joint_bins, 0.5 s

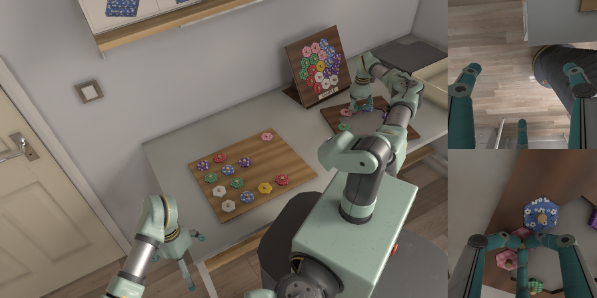R joints 76 90 -84 54 -116 100 -27, 274 -773 816, 0 0 -100, -76 66 0, 8, tips 0 -11 132, 10 6 132, -10 6 132. L joints 96 56 -75 127 -122 131 -64, 375 252 959, 0 0 -100, 0 -100 0, 142, tips 0 82 147, 71 -41 147, -71 -41 147. Torso joints 264. Base. Camera -57 435 1781, 51 -50 -70, -78 -61 -14

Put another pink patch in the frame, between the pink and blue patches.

128 127 128 126 128 128 127 25 128 119 131 137 133 133 118 135 134 128 128 128 128 128 128 128 255 128 128 128 128 128 128 128 128 128 128 128 128 128
